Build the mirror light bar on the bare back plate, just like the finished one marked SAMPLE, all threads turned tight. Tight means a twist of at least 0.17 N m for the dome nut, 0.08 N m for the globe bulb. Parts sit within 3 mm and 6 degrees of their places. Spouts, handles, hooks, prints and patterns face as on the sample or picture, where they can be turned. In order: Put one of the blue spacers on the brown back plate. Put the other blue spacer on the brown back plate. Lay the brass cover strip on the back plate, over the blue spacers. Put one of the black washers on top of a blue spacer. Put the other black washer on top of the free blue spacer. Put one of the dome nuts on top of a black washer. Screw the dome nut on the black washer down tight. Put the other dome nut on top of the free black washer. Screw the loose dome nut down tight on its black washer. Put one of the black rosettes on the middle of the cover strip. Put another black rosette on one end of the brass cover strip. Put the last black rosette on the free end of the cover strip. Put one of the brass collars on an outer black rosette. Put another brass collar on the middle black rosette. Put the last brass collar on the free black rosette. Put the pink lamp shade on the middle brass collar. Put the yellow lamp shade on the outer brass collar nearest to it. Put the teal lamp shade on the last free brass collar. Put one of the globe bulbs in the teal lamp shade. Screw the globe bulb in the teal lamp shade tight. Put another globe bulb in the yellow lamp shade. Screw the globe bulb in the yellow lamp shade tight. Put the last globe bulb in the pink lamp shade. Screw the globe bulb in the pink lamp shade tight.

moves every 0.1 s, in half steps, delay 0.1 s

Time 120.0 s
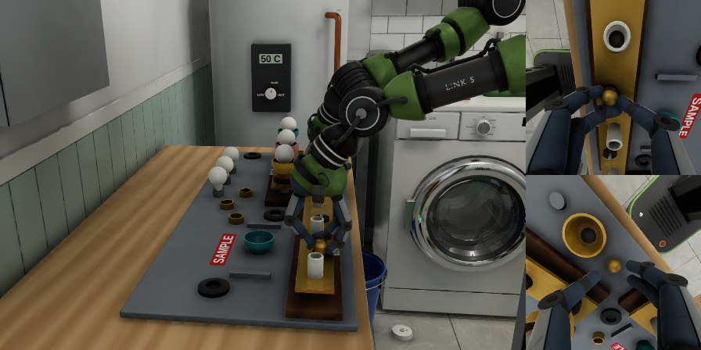C520 R534604529500600500570500428036t500473645i512526647m488526646e620508536 L522602446501600500402501520003t500512643i512479647m488505638e612507419

hold
Lt500485493i500523491
Lt500496499i500506499m500501500
Lt500501500i500499500m500499500
Lt500502500i500498500m500497501
Lt500503500i500497500m500496501
Lt500506500i500495500m500490503
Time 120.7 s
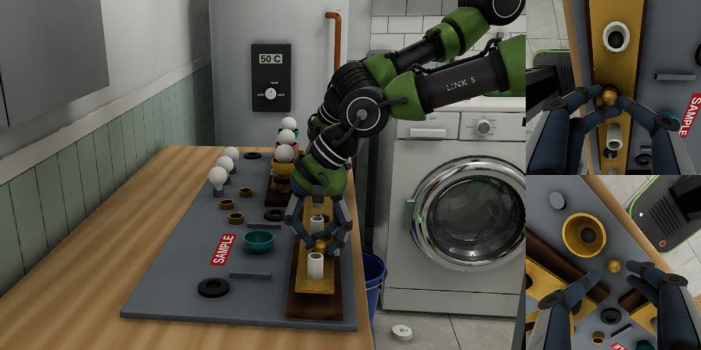C520 R534604528500600500570500428036t500473645i512526647m488526646e620508536 L521602446500600500402500521007t500514643i512476647m488505637e612507419

Lt500508501i500494499m500474507
Lt500508501i500497499m500467509
Lt500506502i500501500m500461510
R502500498 L513504493i500504500m500459509
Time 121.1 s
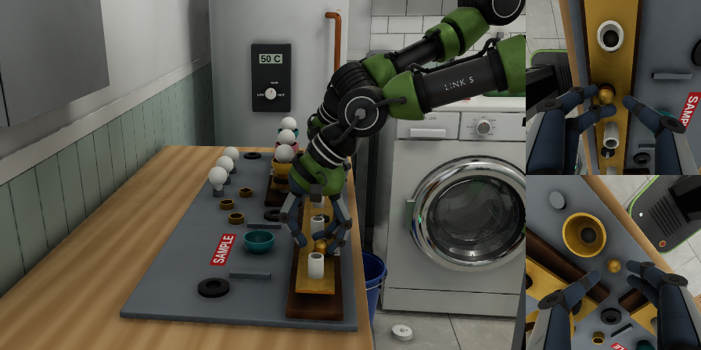C520 R534604529500600500570500428036t500473645i512526647m488526646e620508536 L520601446499600500402499521022t500522644i512470647m488496638e612507419

R502508498 Lt500502501i500507500m500457509
R502518498 Lt500501500i500509499m500454508
R500528498 Li500509498m500462504
R500534500 Li500503499m500505500
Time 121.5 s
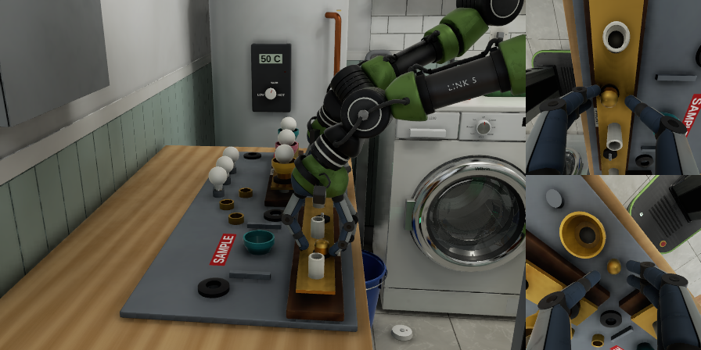C520 R534606528500600500570500428036t500473645i512526647m488526646e619508535 L522602445500600500402500521042t500525645i512475647m488456648e612507418

R500532500 Li500499500m500521499
R500526502 Lm500524499
Lm500515499
R502506500
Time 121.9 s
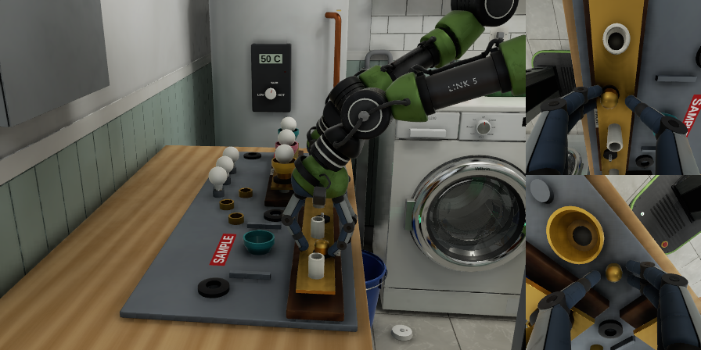C520 R534612528500600500570500428036t500473645i512526647m488526646e616509534 L522602445500600500402500521035t500525645i512476647m488471647e612507418

hold
hold
hold
hold
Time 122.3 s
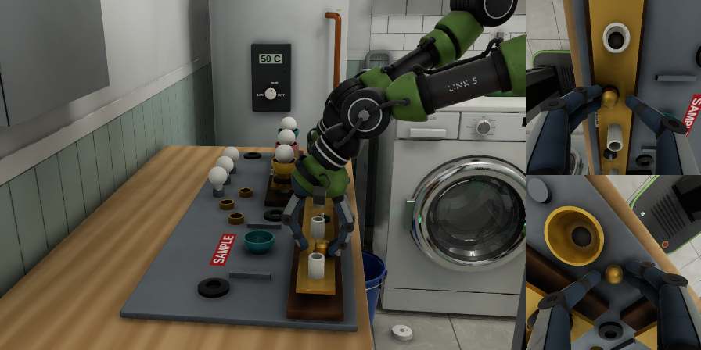C520 R534613528500600500570500428036t500473645i512526647m488526646e615509534 L522602445500600500402500521033t500525645i512476647m488475647e612507418

hold
R500500502
L500498500
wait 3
Rt500505500i500495500m500495500
hold
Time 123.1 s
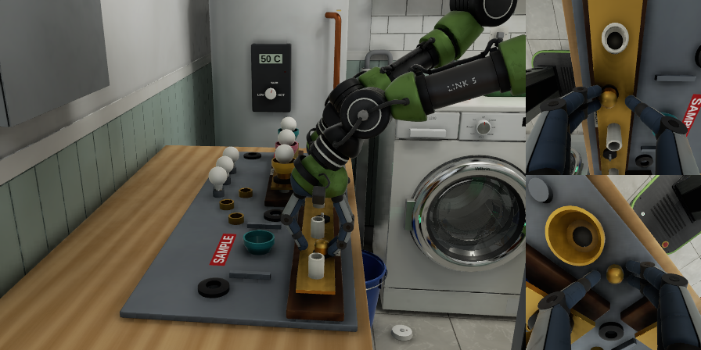C520 R534613529500600500570500428036t500473645i512526647m488526646e615509534 L521602445500600500402500521033t500525645i512475647m488475647e612507419

Rt500505500i500495500
Rt500505500i500495500m500495500
Rt500505500i500495500m500495500
Rt500505500i500495500m500495500
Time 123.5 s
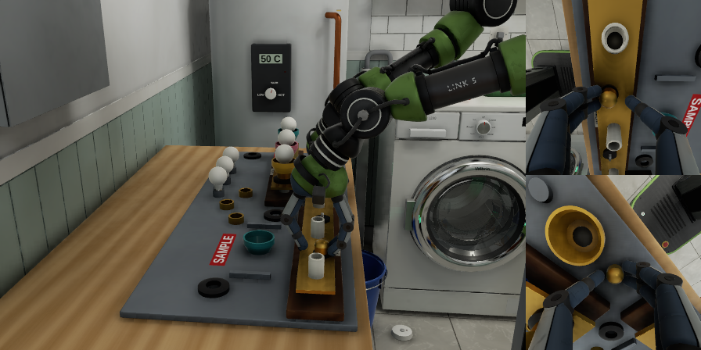C520 R534613529500600500570500428023t500480645i512520647m488520646e615509534 L521602445500600500402500521033t500525645i512475647m488475647e612507419

Rt500505500i500495500m500495500
Rt500499500i500495500m500499500
Rt500504499i500497499m500497499
Rt500508497i500495498m500494498
Rt500511496i500495497m500494497
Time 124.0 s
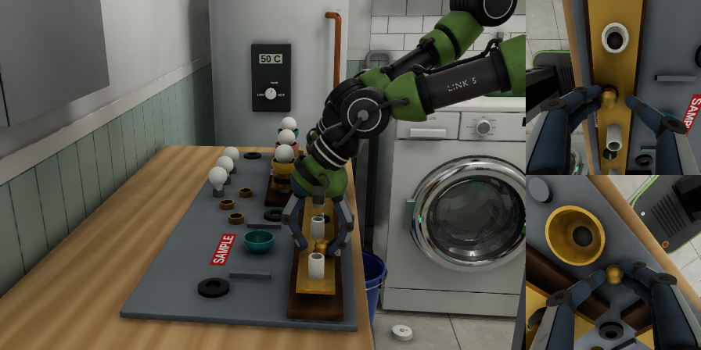C520 R534613529500600500570500428019t500481646i512516647m488517647e615509534 L521602445500600500402500521033t500525645i512475647m488475647e612507419

Rt500508497i500496498m500495498
R502488500t500508497i500494498m500493498 L502490498500498500500
R502470500t500507498 L502474498
R502444498 L497454492500490500500
